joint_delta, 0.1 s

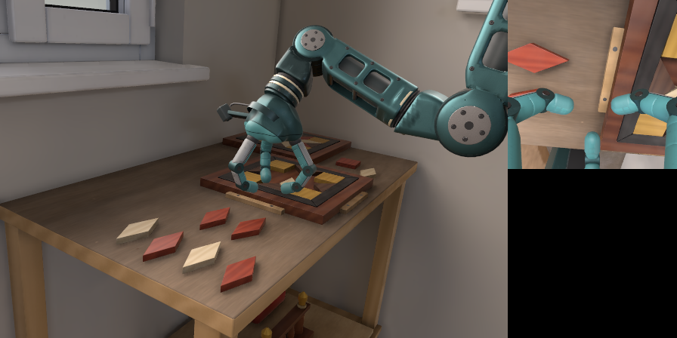R joints -31 2 111 36 -94 123, 329 221 45, 0 -1 -100, 12 -99 1, 47, tips 0 -32 136, 28 16 136, -27 16 136. Torso joints 732. Base. Camera -275 598 308, 83 -47 -30, -47 -88 8

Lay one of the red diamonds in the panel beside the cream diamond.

R385477508424611642500t500500500i500500500m500500500 B500500500
